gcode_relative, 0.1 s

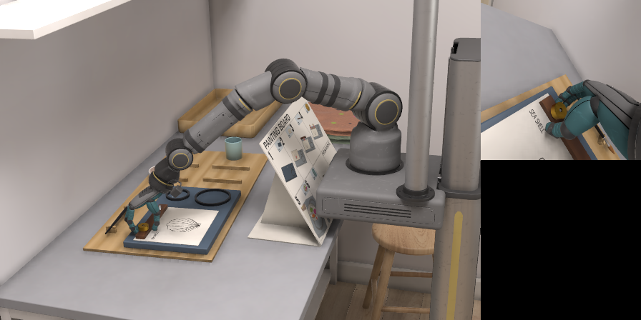R 588 302 47, -2 -2 -100, 94 35 -3, 33, tips 12 16 104, 20 63 105, 5 62 105. Base. Camera -179 1725 885, 31 -87 -38, -95 -32 -4

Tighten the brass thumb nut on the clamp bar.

G91 G1 X1.6 Y0.2 Z0.4 A0.2 B0.0 C8.8 S33.3
